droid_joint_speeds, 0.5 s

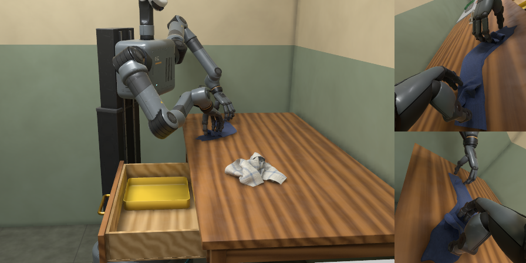R joints 38 24 -80 123 25 -64 26, 299 162 834, 0 2 -100, 24 97 2, 63, tips 17 6 123, 27 86 124, 6 86 125, -16 87 121. L joints 62 134 -113 134 148 -13 -77, 276 422 838, 2 -2 -100, -88 48 -3, 61, tips 17 -8 124, 27 -85 125, 6 -85 125, -16 -85 121. Torso joints 647. Base. Camera 892 -1576 1376, -34 90 -29, 93 36 1

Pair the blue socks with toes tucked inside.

[-0.02, 0.10, 0.04, 0.15, 0.01, -0.06, 0.02, 0.34, 0.000, 0.000, 0.000, 0.000, 0.000, 0.000, 0.000, 0.000, 0.000, 0.000, 0.000, 0.000, -0.03, 0.06, 0.11, 0.01, -0.04, -0.11, 0.05, 0.37, 0.000, 0.000, 0.000, 0.001, 0.002, 0.000, 0.000, 0.000, 0.000, 0.000, 0.000, 0.000, 0.000, 0.000, 0.000, 0.000]
